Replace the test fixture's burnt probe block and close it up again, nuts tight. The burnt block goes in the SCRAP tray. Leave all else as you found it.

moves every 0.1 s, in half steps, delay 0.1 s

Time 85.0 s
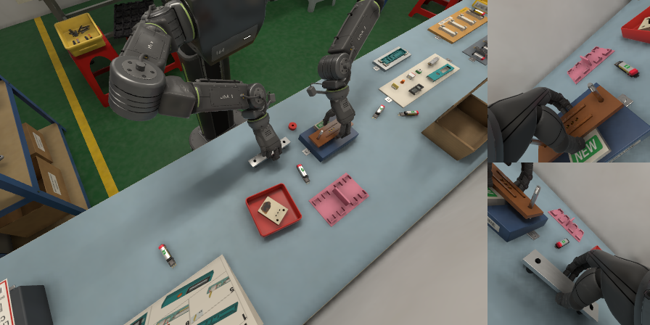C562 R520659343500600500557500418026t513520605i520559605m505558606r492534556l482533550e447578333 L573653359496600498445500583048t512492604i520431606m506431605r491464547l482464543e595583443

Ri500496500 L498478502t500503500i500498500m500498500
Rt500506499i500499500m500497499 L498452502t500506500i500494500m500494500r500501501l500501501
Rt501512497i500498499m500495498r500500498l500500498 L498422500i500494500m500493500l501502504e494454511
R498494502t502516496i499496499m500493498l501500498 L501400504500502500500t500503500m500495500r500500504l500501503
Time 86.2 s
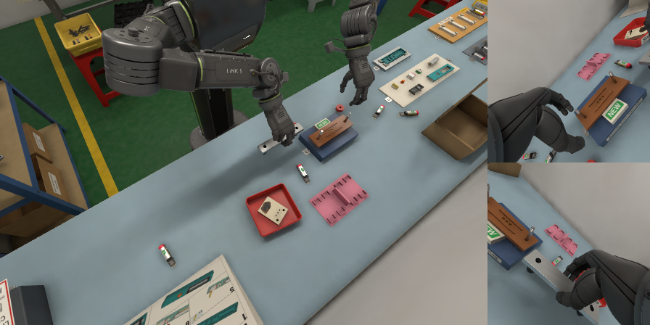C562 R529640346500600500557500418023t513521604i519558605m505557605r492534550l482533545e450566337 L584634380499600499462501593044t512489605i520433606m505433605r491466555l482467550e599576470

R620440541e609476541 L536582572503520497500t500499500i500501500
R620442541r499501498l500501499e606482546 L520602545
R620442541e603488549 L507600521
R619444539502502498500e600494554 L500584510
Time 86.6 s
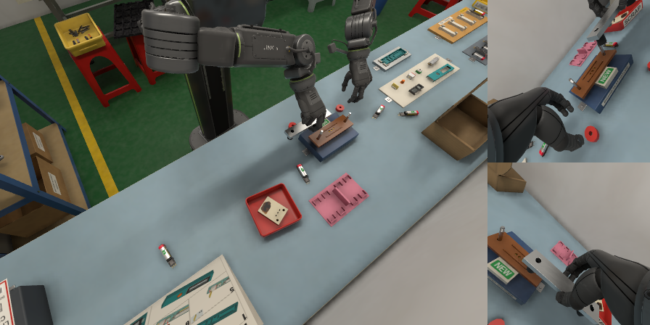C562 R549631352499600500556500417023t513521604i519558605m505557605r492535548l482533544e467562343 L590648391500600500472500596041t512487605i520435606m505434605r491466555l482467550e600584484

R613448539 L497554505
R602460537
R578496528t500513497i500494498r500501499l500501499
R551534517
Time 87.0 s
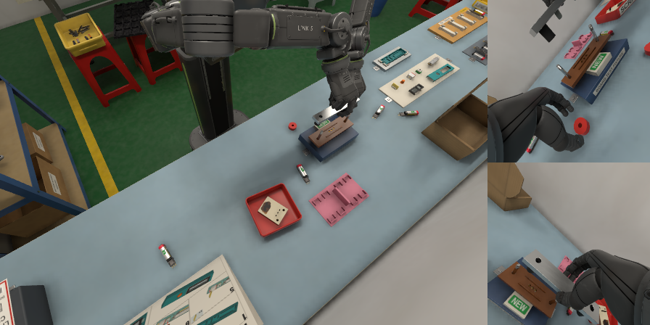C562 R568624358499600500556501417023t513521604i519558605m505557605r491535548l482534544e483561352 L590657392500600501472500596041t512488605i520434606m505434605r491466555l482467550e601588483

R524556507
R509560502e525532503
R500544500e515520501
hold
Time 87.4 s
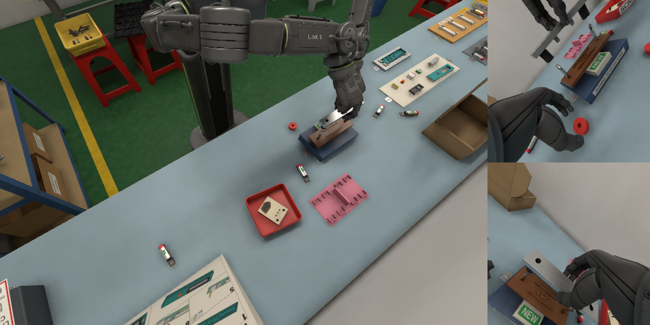C562 R573632360500600500556500417023t513521605i520557605m505557605r491536547l482535543e490566354 L590657392500600501472499596041t512488605i520434606m505434605r491466555l482467550e601588483

hold
hold
hold
hold
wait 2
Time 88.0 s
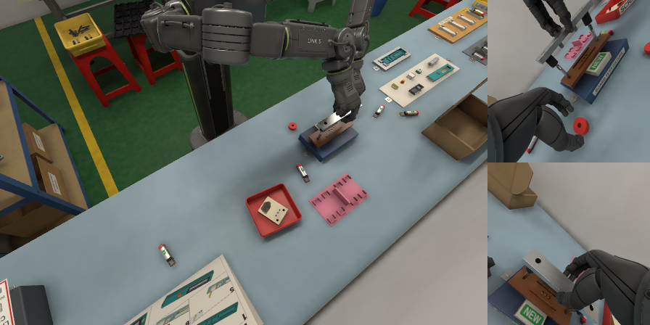C562 R573634360500600500556500417023t513521605i520557605m505557605r491536547l482535543e490567354 L590657392500600501472500596041t512488605i520434606m505434605r491466555l482467550e601588483

R496498499 L496498499
hold
hold
L498498498
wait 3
R496496499498500498500
R494498499
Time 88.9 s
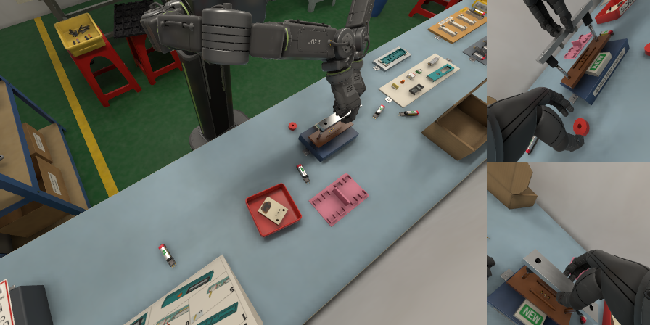C562 R572634359500600500556500417023t513521605i520557605m505557605r491536547l482535543e490567354 L590657391500600501472500596041t512488605i520434606m505434605r491466555l482467550e601588483

R496500499
R496506499
R496510501
R496514501
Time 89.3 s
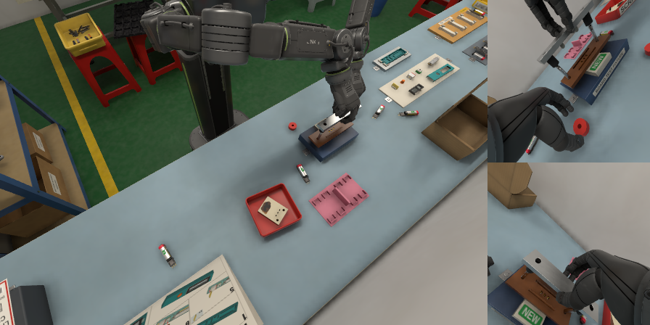C562 R572635359501600499556499417023t513521605i520557605m505557605r491536547l482535543e490567354 L590657391500600501472500596041t512488605i520434606m505434605r491466555l482467550e601588483

hold
R496506501
hold
hold
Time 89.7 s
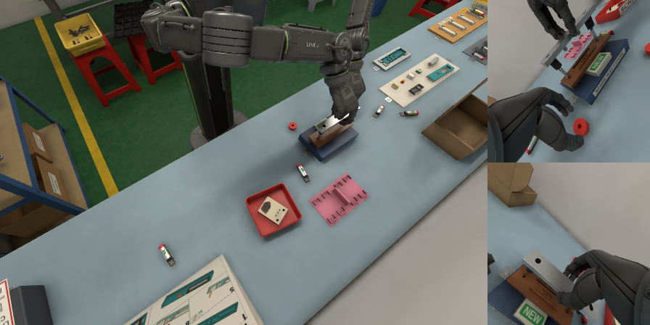C562 R572636359500600499556499417023t513521605i520557605m505557605r491536547l482535543e490568354 L590657391500600501472500596041t512488605i520434606m505434605r491466555l482467550e601588483

hold
R498502500
R498506500
R498514502
R498518502
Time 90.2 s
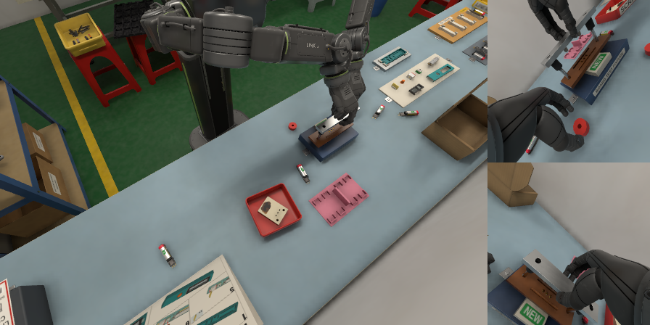C562 R572637359500600499556499417023t513521605i520557605m505557605r491536547l482535543e491569354 L590657391500600501472500596041t512488605i520434606m505434605r491466555l482467550e601588483

R498514500
hold
hold
hold
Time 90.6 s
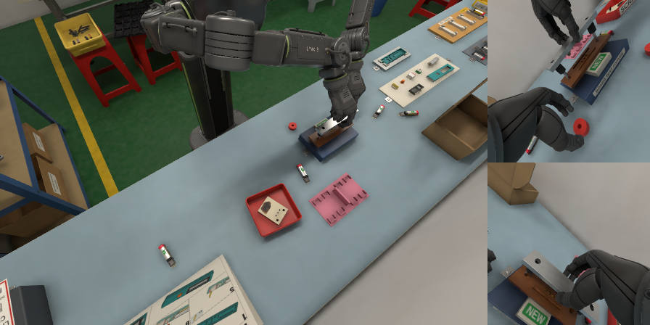C562 R572640359501600499556499417023t512521605i520557605m505557605r491536547l482535543e491570354 L590657391500600501472500596041t512488605i520434606m505434605r491466555l482467550e601588483

hold
R496512501500498500500
R496526501
R496534501
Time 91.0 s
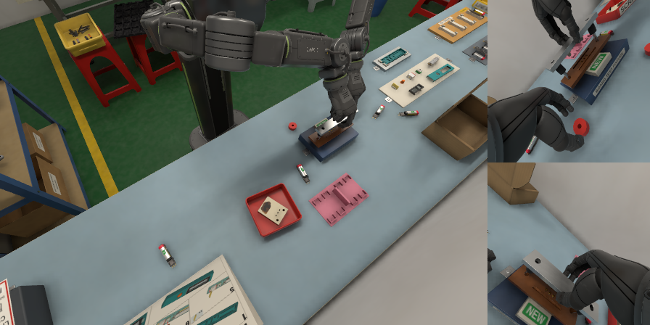C562 R572640359501600499556499417023t512521605i520557605m505557605r491536547l482535543e491570353 L590657391500600501472500596041t512488605i520434606m505434605r491466555l482467550e601588483

R496532501t501510498i499496499m500495499
R496522501t500503500i500499500m500498500
Rt500499500i500501500m500501500
Rt500499500i500501500
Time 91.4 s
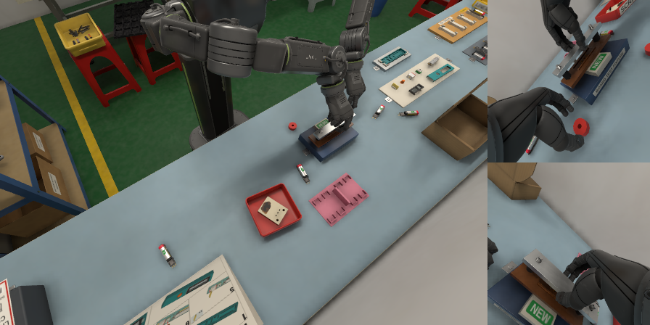C562 R572646359500600499556499417024t513521605i520558605m505557606r491536547l482535543e492573353 L590657391500600501472500596041t512488605i520434606m505434605r491466555l482467550e601588483

R496496501t500498500i500502500m500502500
R498478500t500498500i500502500m500502500e499486504
R498454500t500494500i500505500m500506500r500499501l500500501e493474506
R496430501i500505500r500498503l501498502e487464505
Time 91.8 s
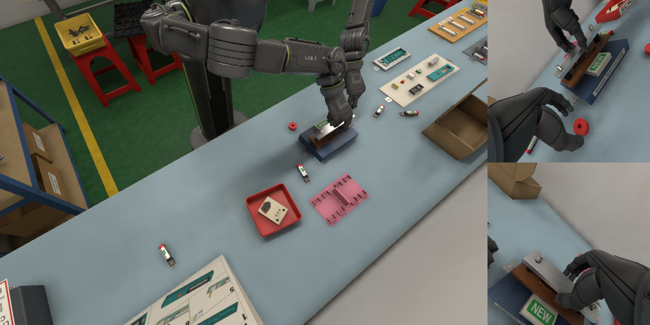C562 R572645359500600499556499417029t513518605i520560605m505560606r491536547l482535543e492573353 L590657391500600501472500596041t512488605i520434606m505434605r491466555l482467550e601588483

R492418502500498500500r500499505l500498504e480460502
R485432505500490500500l500499503e474464495
R475458509500480500500i500501500m500501499r500500502
R466490514500470500500r500500502l501500501
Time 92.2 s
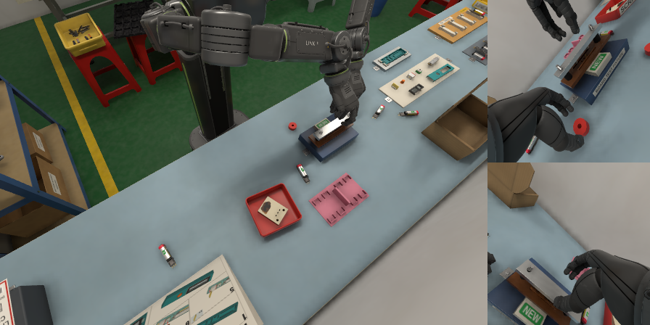C562 R572634360500600499558499418039t513514605i520565605m505565606r491534552l482533546e489567353 L590657391500600501472500596041t512488605i520434606m505434605r491466555l482467550e601588483

R457514518500460500500m500501500l501500501
R451530521500456500500r500500502l500500501
R447536522500452502500r500500502l500500501
R447538522500452502500l500500501
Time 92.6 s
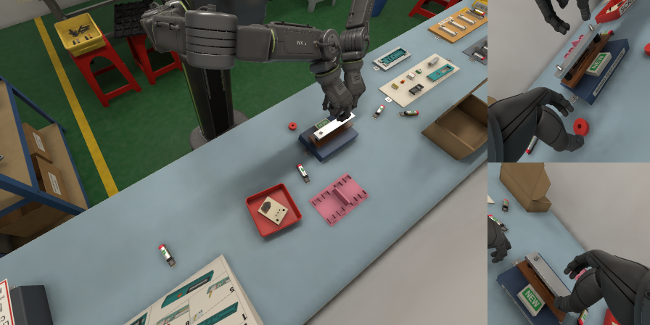C562 R566635362501600499572499431040t513513605i520565605m505566605r492534553l482533548e482566349 L590657391500600501472500596041t512488605i520434606m505434605r491466555l482467550e601588483

R447536522502452502500l500500501e452514468
R446536524502452500500r500500501l500500501e455516471
R446536524502452500500l500500501e453514471
R446536524500452500500l501500501
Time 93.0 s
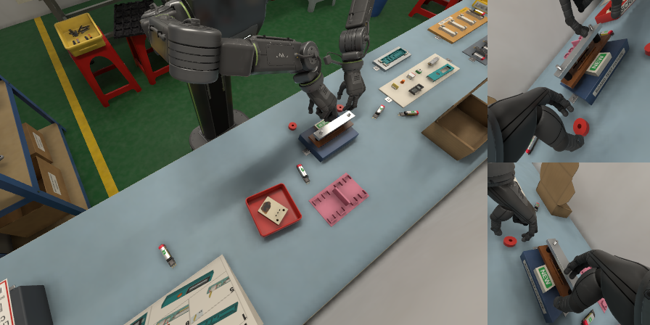C562 R558641365500600499588499453040t513513605i520565605m505566605r492534555l482533549e475568343 L590657391500600501472500596041t512488605i520434606m505434605r491466555l482467550e601588483

R447536522500452502500
R447538522500452502500
R449536521502454500500
R453534521502460500500
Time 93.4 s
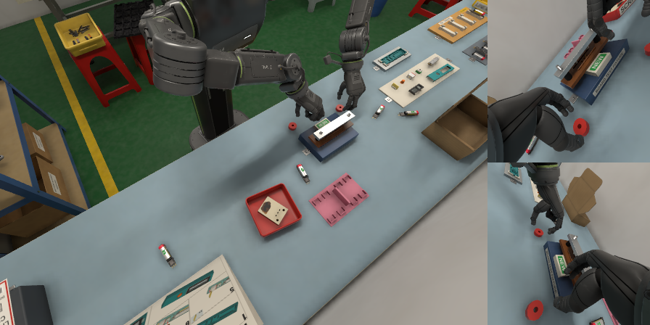C562 R550647369500600499598500478040t513513605i520565605m505566605r492534556l482533550e468571339 L590657391500600501472500596041t512488605i520434606m505434605r491466555l482467550e601588483

R463532516500466500500
R474538510500478502500
R485542505
R492534502
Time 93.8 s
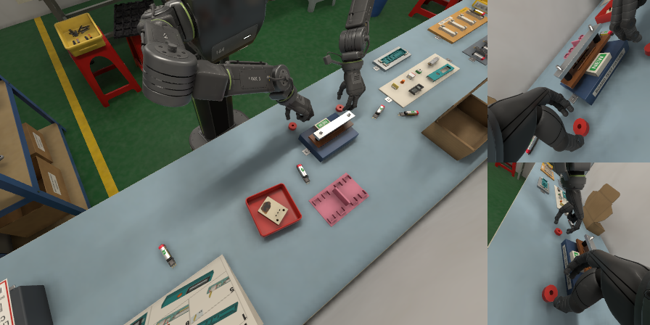C562 R543653372500600500600500499040t513513605i520565605m505566605r492534556l482533550e463574336 L590657391500600501472500596041t512488605i520434606m505434605r491466555l482467550e601588483

R496520501500498500500
hold
hold
hold
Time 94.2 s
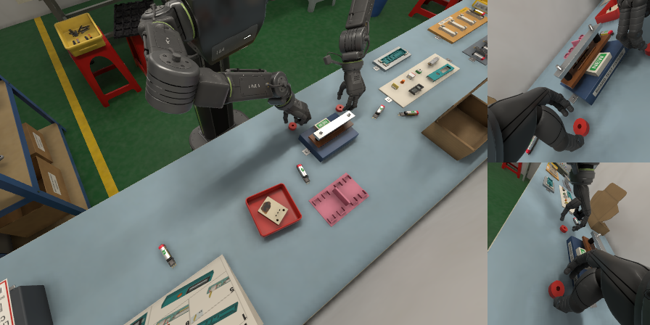C562 R543657372500600500600500501040t513513605i520565605m505566605r492534556l482533550e463577336 L590657391500600501472500596041t512488605i520434606m505434605r491466555l482467550e601588483

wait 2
R498512500e506506501 L498512502498500500500
R500526498e508518498 L498526502
R500534498e507526496 L498536502
R500534498t500503500i500497500m500497500e507528496 L498536500t500497500i500504500m500503500
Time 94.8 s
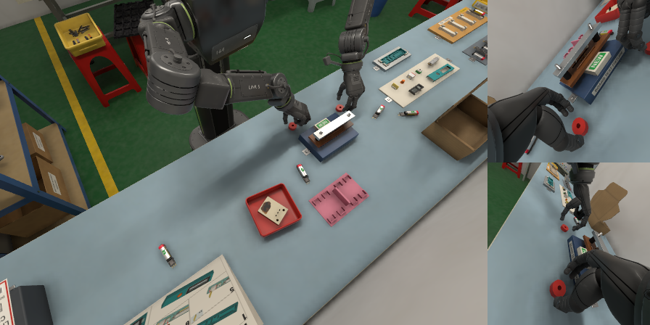C562 R543659372500600500600500501040t513513605i520565605m505566605r492534556l482533550e464578335 L590658391500600500472500596041t512488605i520434606m505434605r491466555l482467550e601589483

R498526500t500506500i500495500m500495500 L498524500t500495500i500506500m500505500
Rm500495500 L496514501i500507500m500505500
Rt500505500i500496500m500495500 Lt500496500i500507500m500505500
R498502500t500505500i500496500m500495500 Lt500496500i500507500m500505500
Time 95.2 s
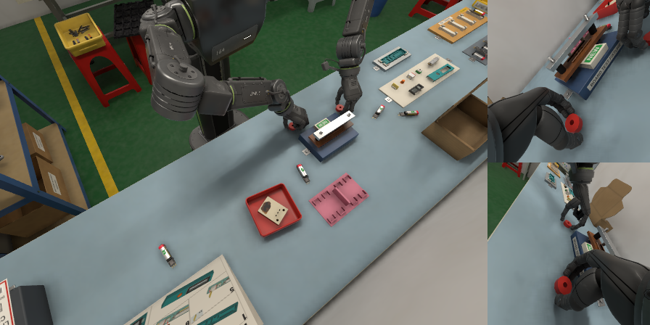C562 R543663372500600500600500501031t513518605i520561605m505562605r492534556l482533550e465582335 L590663391500600500472500596032t513484605i520440606m505438605r491466555l482467550e601591482

R498500500t500505500i500496500m500495500 L498500500t500496500i500507500m500505500
Rt500503500i500495500m500495500 Lt500495500m500506500
Rt500505499i500499500m500498499 Lt500501500i500502499m500506500
Rt501512497i499497499m500496498r500500498l500500499 Lt500498500i500505499m500501500
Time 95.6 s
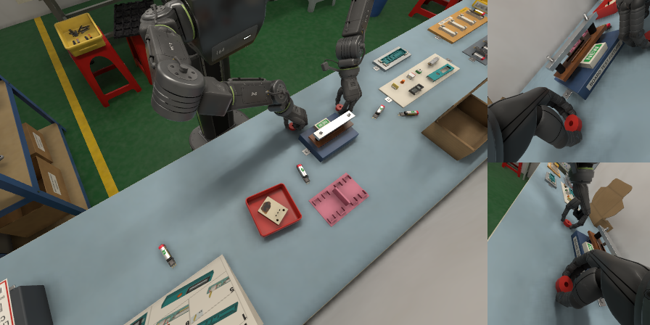C562 R543664372500600500600500501024t513520605i520558605m505557606r492534556l482533550e465582335 L590664391500600500472500596024t512482605i520446606m505444606r491466555l482467550e601591482

Rt502519494i499494498m500493497l500500498 Lt501490498i499507498m500503498r500500499
R498496500t501519494i499492498m500491497r500500497 L498496500t502482495i498509497m500505497r500500497l500500498
R498472500i499490497m500490496l501500498 L496474501t502478494i498510497m500507497l501500498
R500444500502498498500r500500498l501500498 L496444501
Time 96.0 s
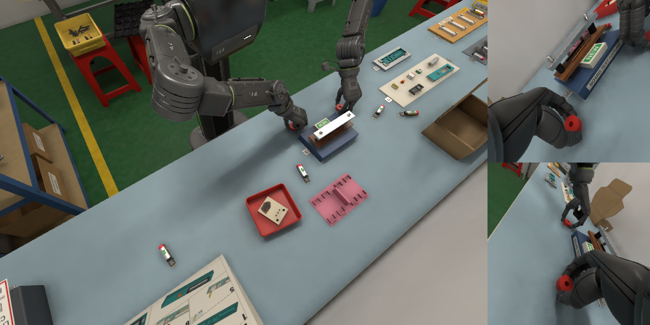C562 R543664372500600500600500501022t513523604i520558605m505558605r492534554l482533548e465582335 L590664391500600500472500596022t512481605i520448606m505446605r491466554l482467549e601591482

R506412490502494498500i499491498r500500498 L495408497t502481495i498511497m499508497r500500498l501499498
R515392476500490500500r500500498l500500498 L495384489r500500498e493454508
R534392451500482500500e489418523 L489380461500498498500i498511496r500500498l500500498e494444475
R552398431500472500500r500500498l500500498e492460512 L483388434500496500500e495438440
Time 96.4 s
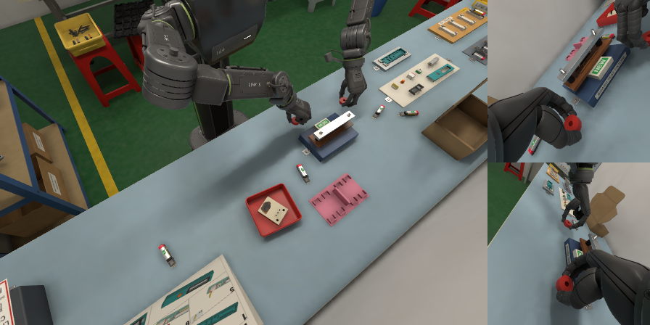C562 R544652370500600500600500503022t513523604i520557605m505557605r492534551l483533546e463573337 L590652391500600500472500596021t512480604i520447606m505446605r491466552l482466546e601587484

R565408416500466498500 L477406407500494500500r500500498l500500498
R565416414502464498500 L474424393500494500500
R554440427502468498500r500501498l500501499 L474450401500494500500
R539470446502474498500 L479478423r500499498l500499499
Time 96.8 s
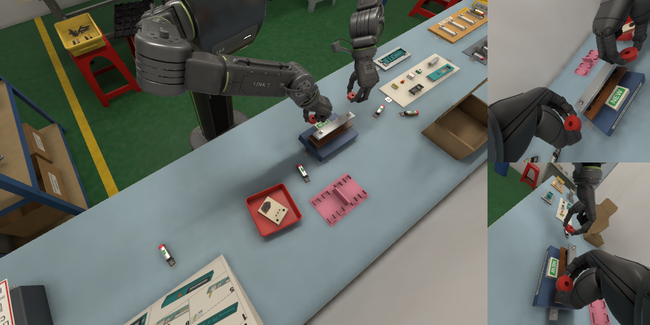C562 R554637358499600499598501519022t513523604i520557605m505557605r492534549l482533544e462570338 L588636378500600500470500595021t512480604i520448606m505446605r492466549l482466544e600577472

R522506469 L486512454
R511532485 L493534479
R503534495500496500500 L496534493
hold
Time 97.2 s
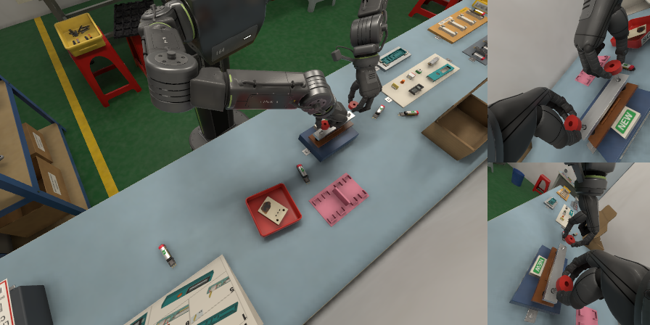C562 R559635351500600500595500530022t513523604i520557605m505557605r492535548l482534543e465577336 L585635368500600500468500595021t512480604i520448606m505446605r492465548l482466544e599576462

hold
hold
hold
hold
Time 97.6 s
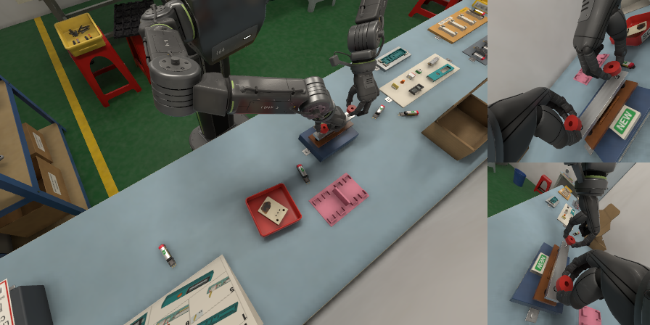C562 R559638350500600500595500531022t513523604i520557605m505557605r492535548l482534543e465579336 L585638368500600500468500595021t512480604i520448606m505446605r492465548l482466543e599577461

hold
hold
R498500502 L500500502
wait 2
R498498502 L498498502
hold
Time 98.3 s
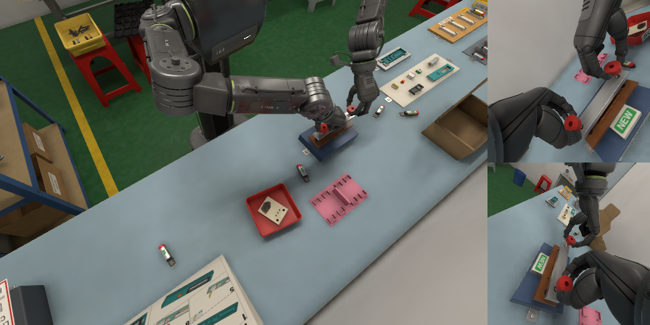C562 R560639351500600500595500531022t513523604i520557605m505557605r492535548l482534543e465579336 L585638368500600500468500595021t512480604i520448606m505446605r492465548l482466543e599577461

hold
R497498503 L496498499500498500500
R494500501500500498500e502494502 L495500497
R494504501e500498500 L495504497
R496510501 L497510497
R498514500 L498514498
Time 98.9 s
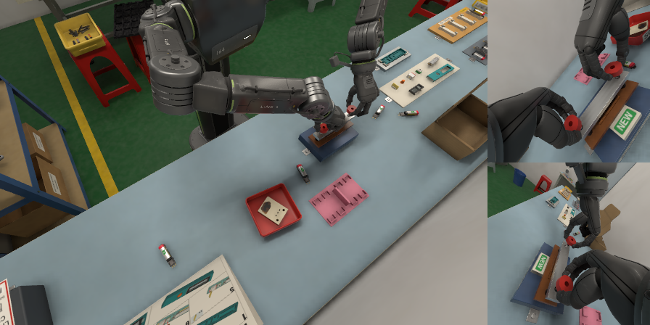C562 R559639351500600500595499531022t513523604i520557605m505557605r492535548l482534543e465578336 L585639367500600500467500594021t512480604i520448606m505446605r492465548l482466543e599577460

R498516500 L498516500e498500490
R498512500 Le499500494
L497506503
hold
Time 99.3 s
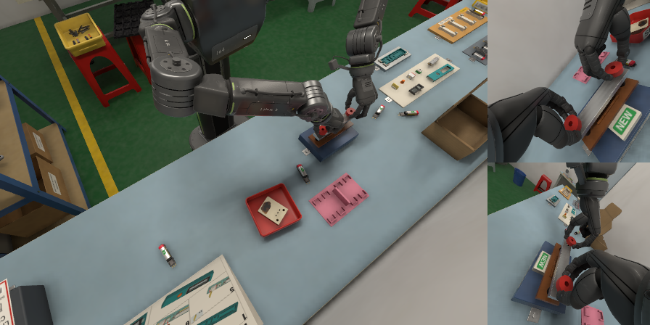C562 R559641351501600500595499531022t513523604i520557605m505557605r492535548l482534543e465580336 L585641367500600500467500594021t512480604i520448606m505446605r492465548l482466543e599578460

hold
R497500503500504500500t501513496i499493498m500493498r500501499l500501500 L498500502500504500500t501486496i498509497m500506497r500499499
R497500503500506500500t500505499i500498499m500497499r500501500 L498498502500506500500t500495499i499503499m500502499r500499500
R497500503500506500500t500499500i500501500m500501500r500499500l500499500 L498498502500506500500t500501500i500499500m500499500r500501500
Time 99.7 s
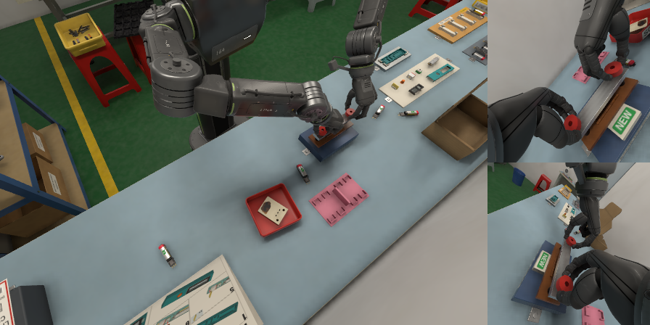C562 R559642351501600500595499530022t513523604i520557605m505557605r492535547l482535543e465580336 L585641367500600500468500595021t512480604i520447606m505445605r492465547l482465543e599578460

Rt500499500i500501500m500501500r500499500l500499500 Lt500501500i500499500r500501500
Rt501498500i500502500m500501500 Lt500502500i500499500m500499500
Rt501498500i500502500m500502500 Lt500502500i500499500m500498500
Rt500494500i500506500m500505500r500500501l500500501 Lt500505500i500494499m500494500r500500501l500500501
Rt500489500i500510500m500511500r500500503l501499503 Lt500509500i500485499m500489500r500500503l500501503
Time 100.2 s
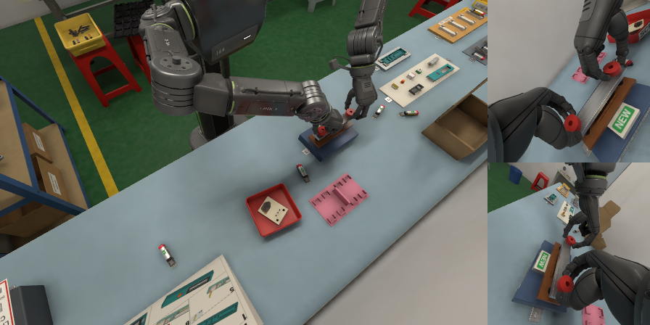C562 R559642351501600500596499528027t513520605i521560605m505560605r492534548l482534543e465579336 L585641367500600500470500595026t512482605i520444606m505443605r492466548l482465543e599578460

Rt500488500i499511500m500511500r500499503 Lt500512500i499484499m500487500
R496498501t500491500r500500505l501499504 L497500505t500508500r500500505l501502503
R483498496498496500500r500500504l500500503 L490500521500496500500t500503500l501501503
R468498486498494500500 L484500538500494498500i500499500r500500504
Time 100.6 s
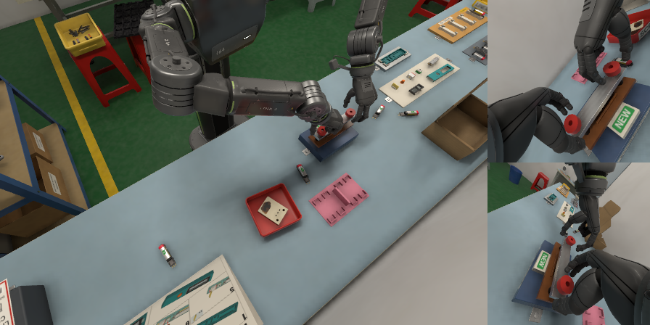C562 R559642351501600500596499528050t513508605i520571605m505571605r492534551l482533546e465579336 L585641367500600500470500595051t512493605i520429605m505430605r492466551l482467547e599578460

R471498470r500500502l500500502 L468498534500494498500r500500502
R480498457 L453498519r500500502l500500501
R484500454 L452500515m501502500l500500501
R475500462i499495501 L457500520m502507499
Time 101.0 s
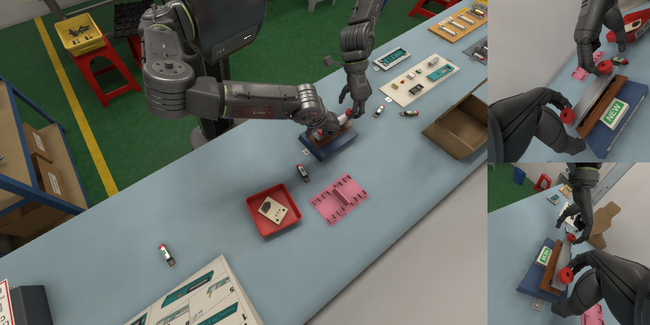C562 R556641347501600500595500530055t513507605i520576605m505573605r492534555l482533549e461581334 L582641372501600499467501594056t512493605i520427605m504422606r492466555l482467549e600578463

R465498479i499493501e474502493 L472500533m502510499
R458498495i500491501e468494495 L489498541m500511499
R459498517i501490500 L511500543m499511499e505502540
R463500539 L533500538m498509499e503502542
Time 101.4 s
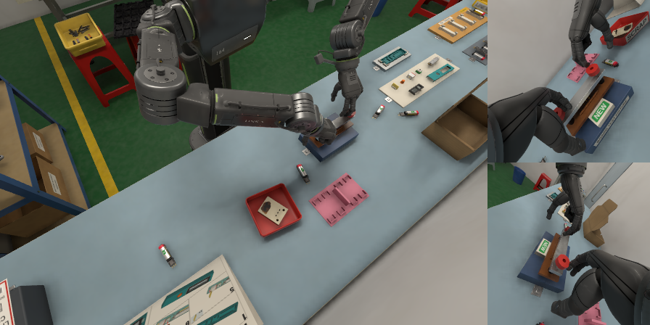C562 R551642342501600500595499530055t513506605i519575606m505573605r492534555l482532550e457581333 L577641375501600499468501595054t512493605i520428605m507425605r492466556l482467550e600578465

R475500555500498502500 L552500530
R489500560i501501500 L561502517
R504504554i500504500 L557504500m498497501
R516504546 L544502486m499496501
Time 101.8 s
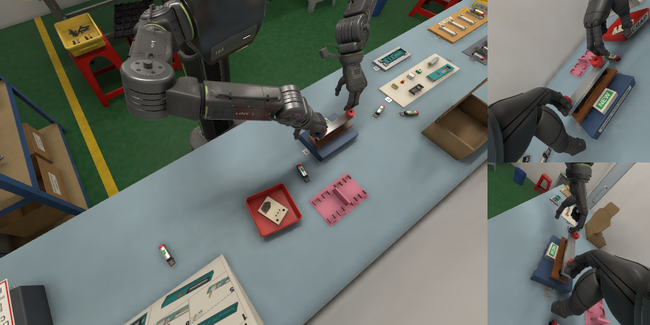C562 R546641348501600500595499530048t513506605i520568605m504567605r492534555l482532550e453578333 L582641380501600499468501595048t512493605i520430605m506435604r492466556l482467550e600579472

R529504530m502509501 L531502475m500495501
R538504512m501510501 L515502466i500493501m501496501
R538504486i500501500m500509501 L487502462i501492500
R533500462m500506500 L459500462i501492500
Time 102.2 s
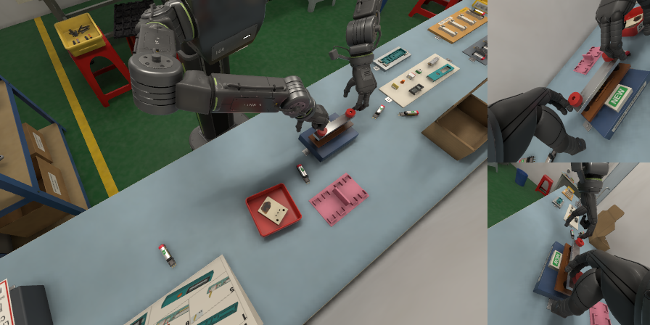C562 R550642354500600500595500531052t513507605i520571605m506571605r492534555l482532550e458577334 L589642378501600500467501594050t512493605i519432605m505429605r492466556l482467550e600579471

R521498444m499502500e516522499 L440498470500500500500i502493500m500499500e493490450
R509498441 L430498481i502498500e492488455
R493498448m499497500 L436498500i502504500
R479498462i498494500m499496500 L450498515i501505500m502506499
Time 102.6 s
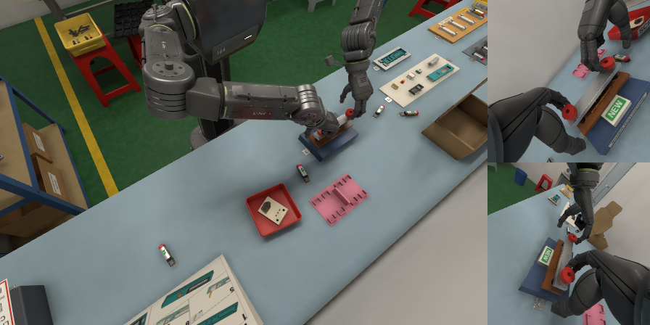C562 R555642347500600500595500531058t513507605i522577605m506577605r492534555l482532550e461581334 L583642372501600500466500594059t512493605i520422605m504422606r492466556l482467550e600578463

R467498479i498491501m500496500 L470498531i501504500m501511499
R458498497i499490501 L488498539i500503500m500512499
R457498518i500490501 L511498543m499512499
R463498539i501493500 L531498538m498510499
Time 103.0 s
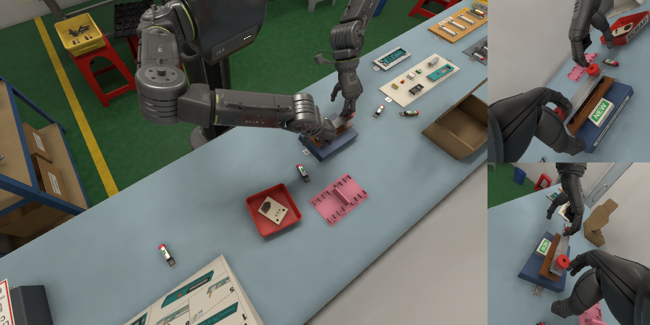C562 R551642342500600500595500530054t513506605i518574605m505573606r492534555l482532550e457582333 L577642375501600500467501595055t512493605i520427605m507424605r492466556l482467550e600578465

R475500555 L550500530
R488500558i501502500e501476506 L559502518
R502502555i501504500 L555502500m498499501
R517504548i500504500 L544502486m499496501e498496492
